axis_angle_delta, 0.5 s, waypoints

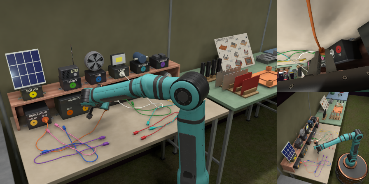R 631 273 86, 59 -45 -67, 60 80 0, 12. Base. Camera -638 446 819, 86 -25 -45, -28 -96 -1

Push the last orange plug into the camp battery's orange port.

position: 1.6 6.2 -0.7; rotation: 0.01 0.01 1.00 36.9; gripper: 0.0
base: 0.0 0.0 0.0
